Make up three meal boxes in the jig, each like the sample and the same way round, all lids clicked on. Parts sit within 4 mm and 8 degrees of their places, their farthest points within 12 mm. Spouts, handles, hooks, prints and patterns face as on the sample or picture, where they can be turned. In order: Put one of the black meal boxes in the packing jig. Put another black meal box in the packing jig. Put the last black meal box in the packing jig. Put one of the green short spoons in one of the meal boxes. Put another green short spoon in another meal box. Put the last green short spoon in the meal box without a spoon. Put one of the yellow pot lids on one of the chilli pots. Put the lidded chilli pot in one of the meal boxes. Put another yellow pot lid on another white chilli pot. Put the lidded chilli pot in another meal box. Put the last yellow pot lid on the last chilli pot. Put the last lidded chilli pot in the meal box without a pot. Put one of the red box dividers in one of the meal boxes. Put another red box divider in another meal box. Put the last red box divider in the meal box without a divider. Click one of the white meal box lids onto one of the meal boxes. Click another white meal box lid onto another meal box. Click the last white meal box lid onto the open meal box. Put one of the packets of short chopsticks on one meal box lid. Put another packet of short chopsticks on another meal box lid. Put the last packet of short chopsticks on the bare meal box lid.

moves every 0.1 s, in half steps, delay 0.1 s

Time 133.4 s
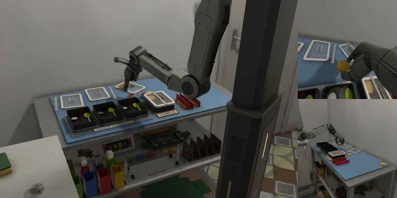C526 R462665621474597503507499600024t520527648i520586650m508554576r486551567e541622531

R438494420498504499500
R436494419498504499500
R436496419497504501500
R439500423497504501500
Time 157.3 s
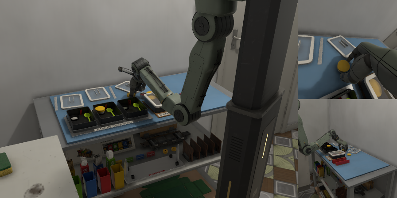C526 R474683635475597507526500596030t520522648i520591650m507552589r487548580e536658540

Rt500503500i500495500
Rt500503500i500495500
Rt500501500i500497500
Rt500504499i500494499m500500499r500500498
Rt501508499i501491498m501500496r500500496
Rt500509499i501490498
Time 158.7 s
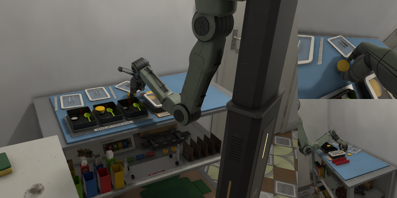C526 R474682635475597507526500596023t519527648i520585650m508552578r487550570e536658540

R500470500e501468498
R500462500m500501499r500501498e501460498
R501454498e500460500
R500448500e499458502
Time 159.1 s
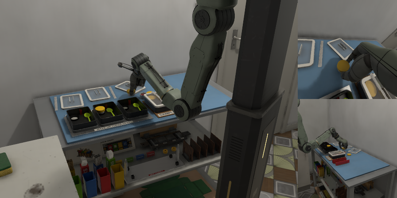C526 R474676635475597507526500596024t519527648i520585650m508554576r487551568e536653540

R500450500e499458502
R500456500e500458500
R500460500e500458500
R500460500e500458500
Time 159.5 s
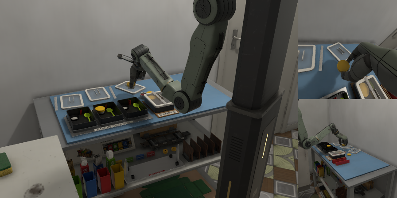C526 R474665635475597507526500597024t519527648i520585650m508554576r487551567e536643540

R500458500e500460500
R500460500e500460500
R500460500e500460500
R500460500e500460500
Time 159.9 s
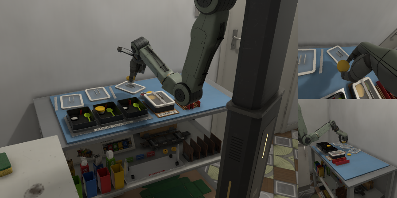C526 R474656635475597507526500596024t519527648i520585650m508554576r487551567e536634540

R500460500e500460500
R500460500e500460500
R500460500e500460500
R500460500e501460498
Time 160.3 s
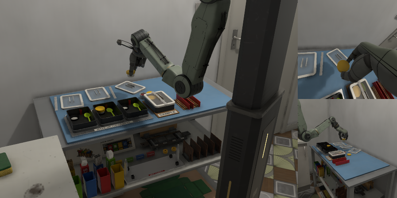C526 R474647635475597507526500596024t519527648i520585650m508554576r487551567e536625540

R500462500e501460498
R500462500e501460498
R500466500e501460498
R500474500e504464498
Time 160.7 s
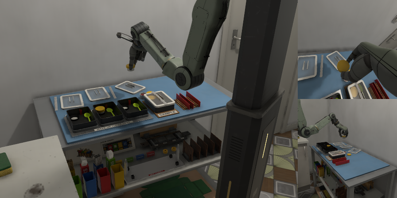C526 R474638635475597507526500596024t519527648i520585650m508554576r487551567e536616540

R500486500e502478497
hold
hold
hold
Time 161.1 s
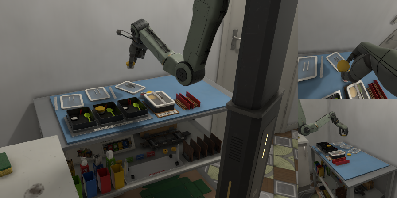C526 R474636635475597507526500596024t519527648i520585650m508554576r487551567e536611540

hold
R498508487500498500500
R494522471500496500500
R490536453500494500500
R487544442502494501500
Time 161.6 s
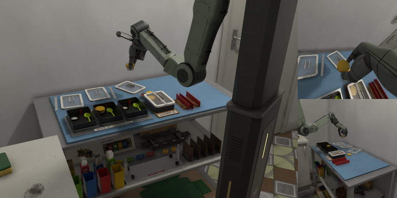C526 R473638632475597506525500597024t519527648i520585650m508554576r487551567e538612537

R486552432499492502500
R486556429499492502500
R486558429500492500500
R486558429500490500500
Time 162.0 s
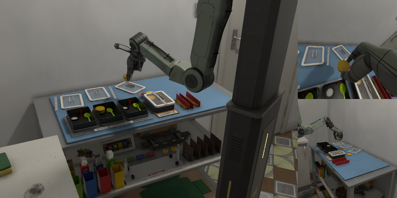C526 R470649618475597505519500598024t519527648i520585650m508554576r487551567e545614528

R486558436500492500500
R489556447498494499500
R494548466497496501500
R497536485
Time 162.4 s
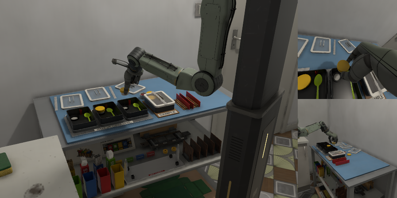C526 R467662604475597504514500599024t519527648i520585650m508554576r487551567e552614522

R499518495
R500504500
R500500500500498500500
hold
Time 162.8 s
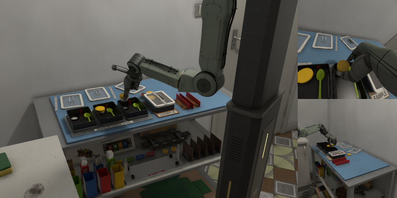C526 R467667602475597503513500599024t519527648i520585650m508554576r487551567e553614521

hold
R502514501
R502530501
R500536500502500501500
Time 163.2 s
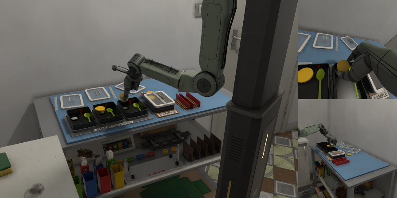C526 R467669602475597503512500599024t519527648i520585650m508554576r487551567e553614521

R500536500
R500532500
R500526500
R500522500
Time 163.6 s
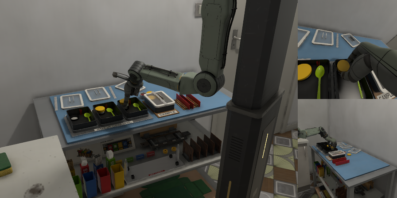C526 R467677602474597504512500599024t519527648i520585650m508554576r487551567e553614521

R500518500
R500510500
hold
hold
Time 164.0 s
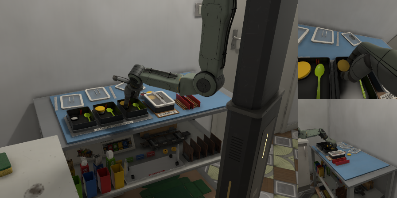C526 R467680602474597504512499599024t520527649i520585650m508554576r487551567e553614521

R502502501t499508499i501493499
R503498499t500503500i501498500
R505498499t500499500i500501500
R505496499
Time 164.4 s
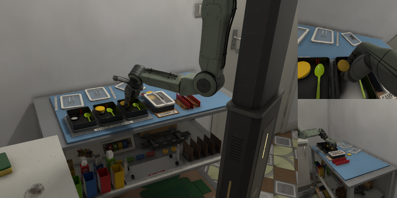C526 R467680602474597504512499599024t520526649i520585650m508554576r487551567e553614521

R505488499t500499500i499501500
R505482499i500501500
R507478500
R507476500m500499504r500499504
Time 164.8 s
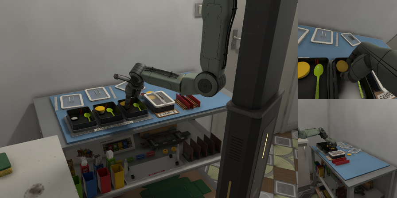C526 R469677602474597504512499599026t520525649i519586650m508554576r487551567e554614520

R504478500m500500507r500497507
R504480500m500500507r500498509
Rm500500507r500499507
R500496500m500499506r500500505
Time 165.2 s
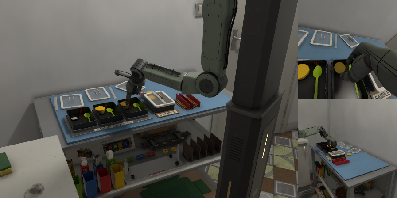C526 R470673602474597504512499599027t520524649i520587650m508554582r487549574e555614519

Rr500500503
Rr500500502
R500498500m500500502
R500480500
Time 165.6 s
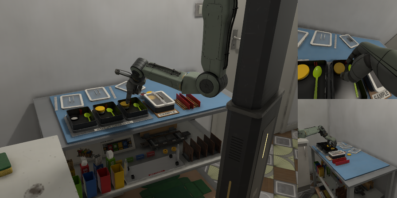C526 R470672602474597504512499599026t520524649i520587650m508552588r487549579e555614519

R501460503500498500500
R508448514499490497500
R517450531499480495500t500499500i500501500
R523472544499470495500t500496500i500505500
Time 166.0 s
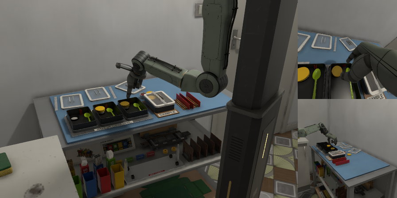C526 R471663604476597502507500600026t520524649i520587650m508552589r487549579e555614519

R525498549501466494500t500493500i500507500
R526510550502464492500
R529512549502464492500
R529512549502464492500
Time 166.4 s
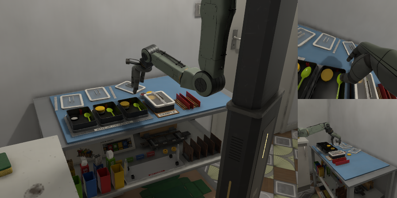C526 R478663616482598496477500597036t520518649i520594650m508552590r487549579e552614521

R526510550504464493500
R527510548504464493500
R527512548504464493500
R527512548504464493500
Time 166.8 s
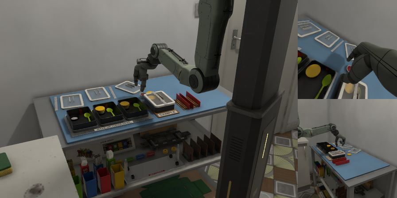C526 R483665625487599494454500589037t520518649i520594650m508552590r487549579e549614527

R527510548504464493500
R527510548507464492500
R527512548507464492500
R527512548506464494500
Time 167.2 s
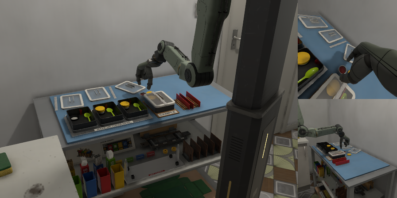C526 R490668636494600495431500573037t520518649i520594650m508552590r487549579e546613537

R527512548506464494500
R527516548507464495500
R525520545506466497500
R519528532504476498500
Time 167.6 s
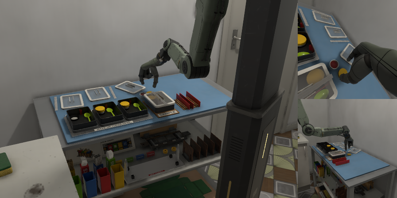C526 R496671647499600498414500551037t520518649i520594650m508552590r487549579e544610551

R512530519504486498500
R506520506
hold
R499500497500500500500
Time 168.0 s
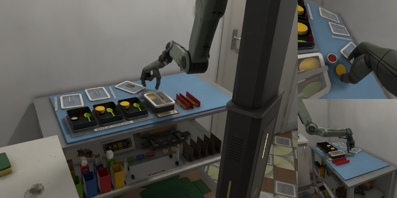C526 R498676650500600500410500543037t520518649i520594650m508552590r487549579e544607558

hold
R499502502
R499514502
R500526500
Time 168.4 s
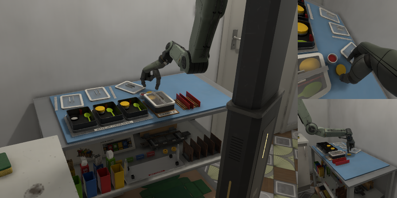C526 R498677650500600500410500543037t520518649i520594650m508552590r487549579e544607558

R499532497
R499532497
R500530500
R500524500
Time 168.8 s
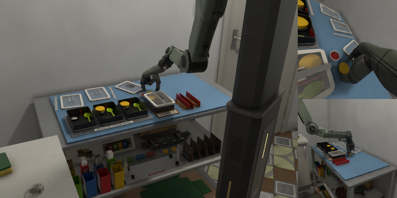C526 R498685650500600500410500543037t520518649i520594650m508552590r487549579e544606560

R500514500
hold
hold
Rt500504500i500498500
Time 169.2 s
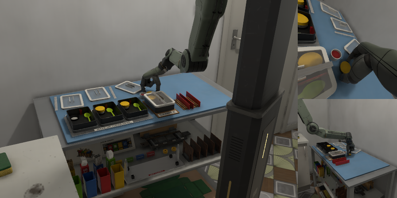C526 R498686650500600500410500543037t520517649i520594650m508552590r487549579e544606561

Rt500507500i500495500
hold
Ri500495500
Rt500505500i500495500
R500504500t500505500i500495500
Rt500505500i500494500
Rt499506500i500494500
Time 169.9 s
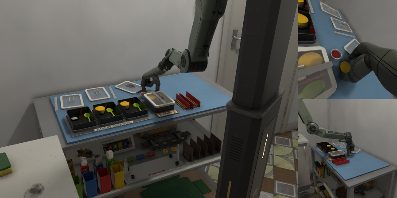C526 R498686650500600500410500543029t520522649i519589650m508552590r487549579e544606561

Rt500506499i501493499
Rt500503499i500496499
Rt500507498i501493498m500500498r500500498
Rt500509499i501493499m500499496r500500496
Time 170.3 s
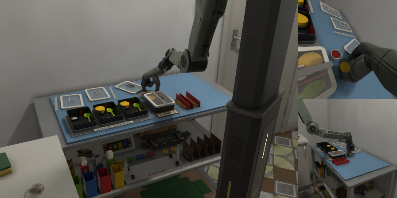C526 R498686650500600500410500543028t520523649i520587650m508552589r487549579e544606561

hold
Rt500508499m500500496r500500496
Rm500500496r500500497
hold
